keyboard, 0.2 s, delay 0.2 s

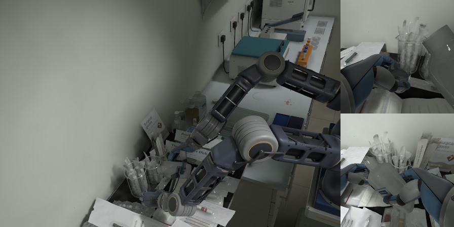R -79 867 754, -28 73 -62, -75 24 62, 50, tips 14 8 105, 18 70 105, 3 70 105, -11 70 103. L -171 916 689, -4 67 74, 100 0 6, 47, tips 13 -10 105, 18 -70 105, 4 -70 106, -11 -67 102. Camera 1791, -7 62 78, 99 12 0

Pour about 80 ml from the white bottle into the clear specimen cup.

R> x15 L> x15
